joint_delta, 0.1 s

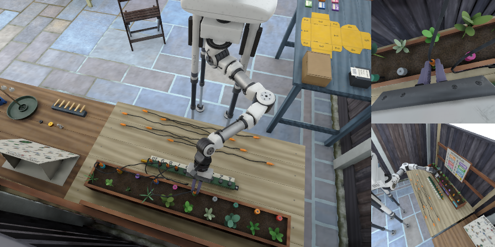R joints -55 89 91 95 -61 -59 -47, 919 69 153, 65 -1 -76, -2 -100 0, 12. Torso joints 654. Base. Camera 1146 114 1151, -48 -16 -86, -29 96 -2

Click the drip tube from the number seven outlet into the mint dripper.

R500500500500500500500513 B500500500
